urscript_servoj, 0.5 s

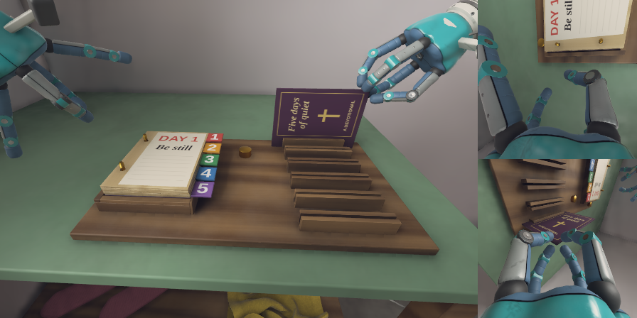R joints 66 37 -50 59 113 -77 -29, 569 -115 122, -11 73 -68, 62 58 52, 19, tips 0 -17 122, 16 0 121, 0 15 121, -15 0 121. L joints 57 90 -67 130 -107 45 -70, 425 301 112, 40 -30 -86, -64 -77 -3, 31, tips 0 23 123, 96 0 108, 0 -22 123, -96 0 108. Torso joints 402. Base. Head 12 34. Camera 164 18 233, 82 17 -55, 20 -98 0
servoj([1.1583, 0.6393, -0.8702, 1.0315, 1.9677, -1.3367, -0.4984]) # right
rq_move(217) # right
set_thumb([0.000, -0.017, 0.122]) # right
set_index([0.016, 0.000, 0.121]) # right
set_middle([0.000, 0.015, 0.121]) # right
set_ring([-0.015, 0.000, 0.121]) # right
servoj([1.0030, 1.5679, -1.1721, 2.2623, -1.8614, 0.7938, -1.2163]) # left
rq_move(191) # left
set_thumb([0.000, 0.023, 0.123]) # left
set_index([0.096, 0.000, 0.108]) # left
set_middle([0.000, -0.022, 0.123]) # left
set_ring([-0.096, 0.000, 0.108]) # left
set_torso([0.402])
set_base([0.000, 0.000, 0.0000])
set_head([0.2008, 0.5855])

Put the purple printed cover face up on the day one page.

servoj([1.1488, 0.6209, -0.8754, 1.0362, 1.9537, -1.3153, -0.4921]) # right
rq_move(241) # right
set_thumb([0.000, -0.010, 0.123]) # right
set_index([0.010, 0.000, 0.123]) # right
set_middle([0.000, 0.009, 0.123]) # right
set_ring([-0.009, 0.000, 0.123]) # right
set_index([0.097, 0.000, 0.108]) # left
set_ring([-0.097, 0.000, 0.108]) # left
set_base([0.000, 0.000, 0.0002])
